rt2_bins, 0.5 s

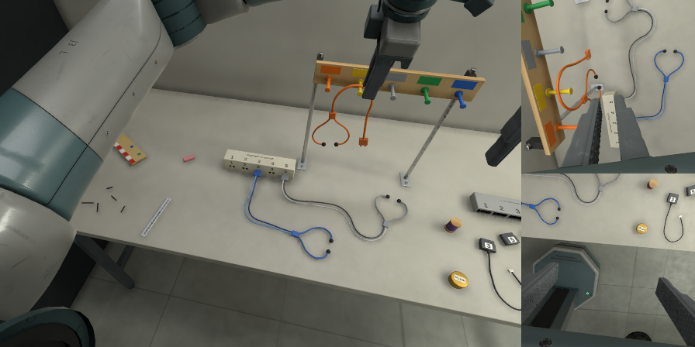R 483 -296 508, 0 0 -100, 0 -100 0, 128. L 652 -58 477, 27 2 -96, -96 -5 -27, 18. Camera 130 18 806, 61 17 -78, 27 -96 0

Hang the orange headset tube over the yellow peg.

0 128 128 128 128 128 128 0 128 128 128 128 128 128 140
